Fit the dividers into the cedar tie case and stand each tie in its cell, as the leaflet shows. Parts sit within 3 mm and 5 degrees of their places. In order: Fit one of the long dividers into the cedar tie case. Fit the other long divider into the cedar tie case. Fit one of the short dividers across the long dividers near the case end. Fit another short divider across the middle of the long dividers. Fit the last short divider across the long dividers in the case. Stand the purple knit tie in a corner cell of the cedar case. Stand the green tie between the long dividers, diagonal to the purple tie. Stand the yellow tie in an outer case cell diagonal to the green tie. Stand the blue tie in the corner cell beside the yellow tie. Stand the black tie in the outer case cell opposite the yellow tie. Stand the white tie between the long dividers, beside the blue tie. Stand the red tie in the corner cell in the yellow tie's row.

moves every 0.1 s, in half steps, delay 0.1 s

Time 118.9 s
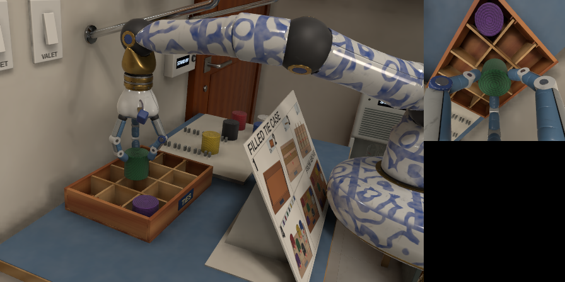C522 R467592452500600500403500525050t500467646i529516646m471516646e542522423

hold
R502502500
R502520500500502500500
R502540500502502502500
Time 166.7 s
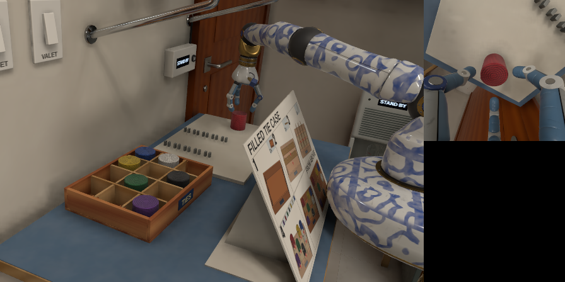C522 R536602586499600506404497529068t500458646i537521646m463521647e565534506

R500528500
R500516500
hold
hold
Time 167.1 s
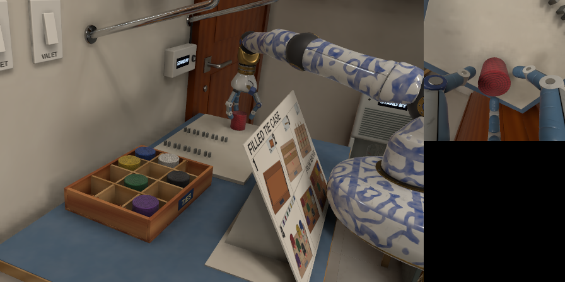C522 R536608586499600506404497529068t500458646i537521646m463521647e564538506

Rt500503500i498499500m503499500
Rt500508500i493496500m505498500
Rt500505500i496498500
Rt500505500i496498500m504497500
Rt500504500i496498500m504497500
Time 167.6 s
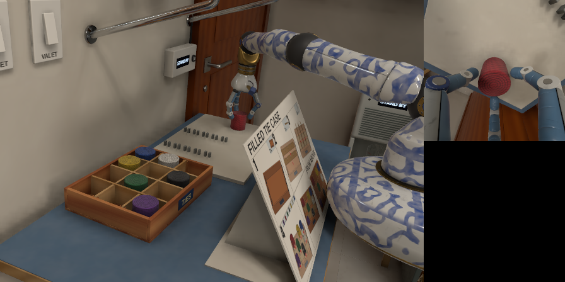C522 R536608586499600506404497529059t500464646i532518646m467520647e564538506

Rt500501500i499500500m501499500
Rt500509498i489494497m511493497
Rt500521492i474485488m525485488
Rt500531485i463478477m537479477
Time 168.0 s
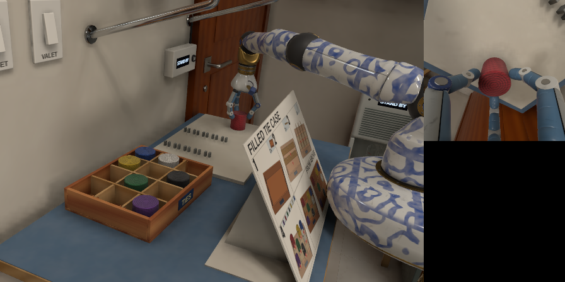C522 R536608586499600506404497529053t500466646i530518646m470517647e564537506

Rt500528488i467480481m533481481
Rt500525490i470482484m530483484
Rt500523490i471482485m528483485
Rt500522491i472483486m527484486
R500496498i473483487m526484487
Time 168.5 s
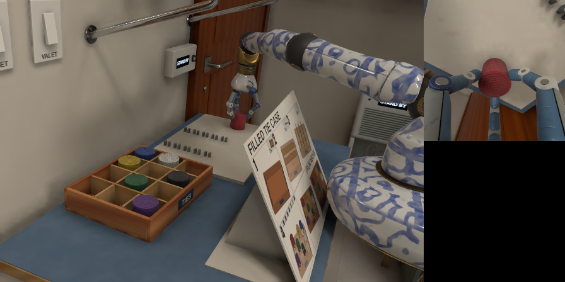C522 R536608586499600506404497529049t500468646i529517646m472516645e564538506

R502484498t500521492
R503468493
R511464480
R525468464
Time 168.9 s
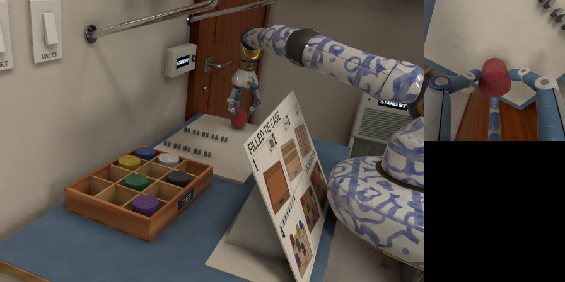C522 R536604585499600506404497529049t500468646i529517646m472516645e563535505

R538468442
R548466426e457432415
R548462418e465436414
R545462423i474483487m525484488
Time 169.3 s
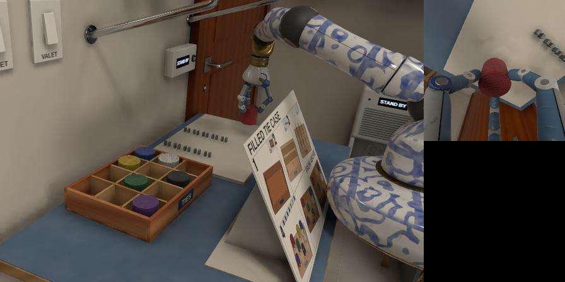C522 R545597572498600507404496529049t500468646i529517646m472516645e554521490

R535468436
R523474454499500496500
R511486476
R505494493
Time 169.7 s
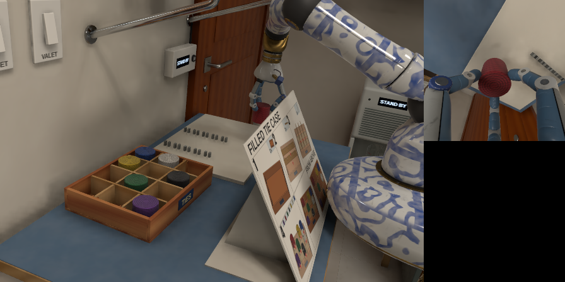C522 R551590560498600508404496529049t500468646i529517646m472516646e552509476

R502498502498500498500
hold
hold
hold
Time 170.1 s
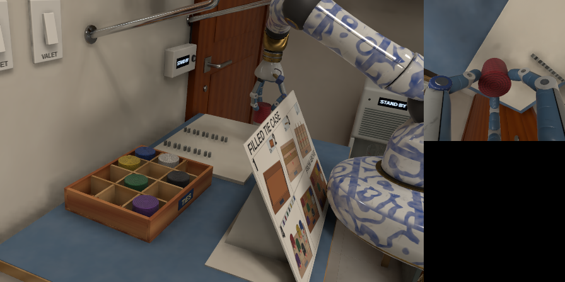C522 R551590559499600507404497529049t500468646i529517646m472516646e552509476

B500506500
B501517500
B501529500
B501539500
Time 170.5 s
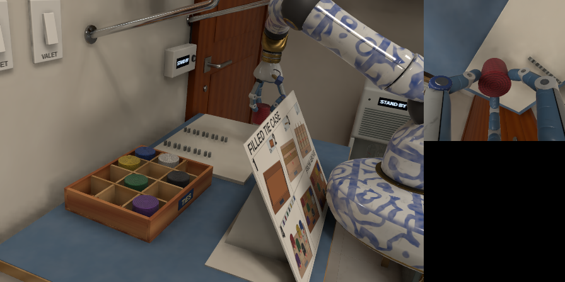C522 R549590555499600506404497529049t500468646i529517646m472516646e550509473

B501545500
B502548500
B502548500
B501546500
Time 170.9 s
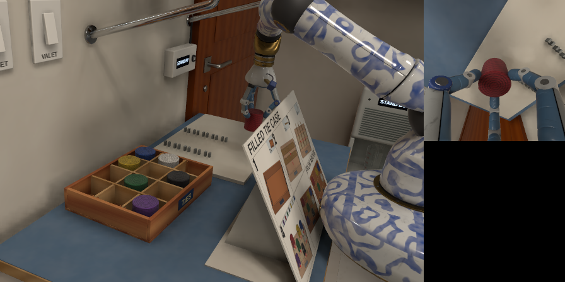C522 R541590537499600507404497529049t500468646i529517646m472516646e543509456

B501539500
B501530500
B501518500
hold
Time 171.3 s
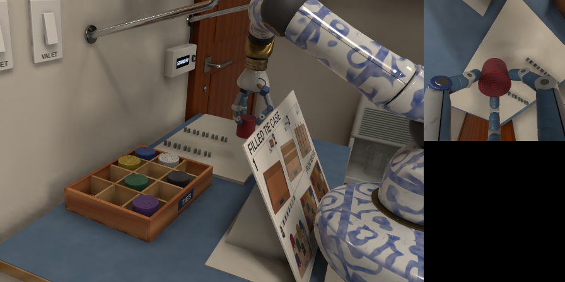C522 R535590523499600507404497529049t500468646i529517646m472516646e536509440

hold
hold
hold
hold
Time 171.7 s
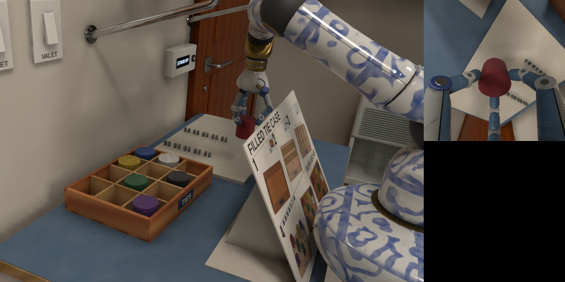C522 R535590522499600507404497529049t500468646i529517646m472516646e535509439

R500500500
hold
hold
hold
R488498473502502502500
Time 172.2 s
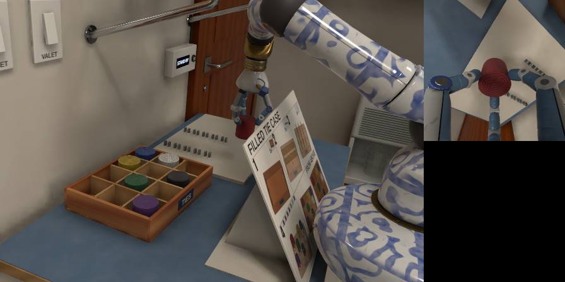C522 R535590522499600507404497529049t500468646i529517646m472516646e535509439

R473498443504504501500i474482487m524483488
R459496417504504501500e481480416
R451498404505506503500e483482401
R449500400505506503500e489482397
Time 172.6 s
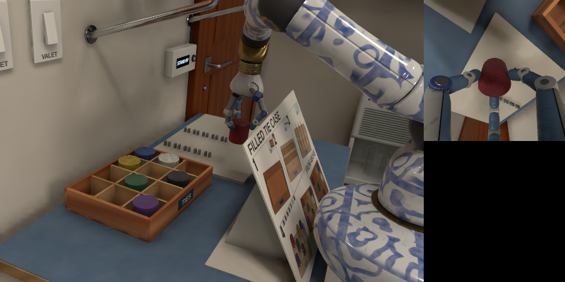C522 R526590506497599511406493532049t500467646i529516646m472516645e532505422

R451502400504506501500e495488400
R447502401504506501500e499492401
R447502403505506503500e504496406
R445502403503504504500e509500410
